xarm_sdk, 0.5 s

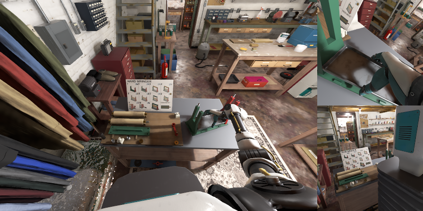R 475 -467 55, -5 25 -97, 98 18 0, 96, tips 15 -12 123, 21 109 123, 4 108 125, -12 108 121, -27 101 104. Base. Head -8 48. Camera 70 -17 758, 66 -9 -75, -14 -99 0
arm.set_servo_cartesian([475.3, -466.9, 55.5, -179.7, -14.8, 100.2])
arm.set_gripper_position(850)
arm.move_thumb(15.1, -11.9, 122.7)
arm.move_index(21.1, 109.3, 122.7)
arm.move_middle(4.1, 107.6, 124.5)
arm.move_ring(-12.3, 108.0, 120.8)
arm.move_little(-27.4, 101.3, 103.9)
base.move(0.0, 0.0, 0.0)
head.move(-8.2, 48.2)

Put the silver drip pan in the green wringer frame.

arm.set_servo_cartesian([475.5, -465.3, 32.3, -180.0, -9.6, 100.2])
arm.set_gripper_position(799)
arm.move_thumb(13.9, 31.1, 123.7)
arm.move_index(20.2, 76.4, 128.7)
arm.move_middle(4.5, 89.9, 126.2)
arm.move_ring(-11.5, 102.7, 122.0)
arm.move_little(-28.4, 99.3, 105.0)
